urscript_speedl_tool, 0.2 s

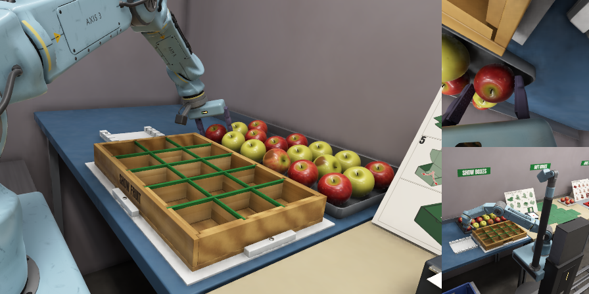R -28 260 945, 32 94 14, -93 28 22, 72. Base. Camera 299, 2 30 95, 100 -8 0

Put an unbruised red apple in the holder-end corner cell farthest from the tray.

speedl(in_tool([0.001, -0.001, 0.002, -0.04, -0.02, 0.01]), a=5)
rq_move(36)
set_base([0.000, 0.000, 0.00])
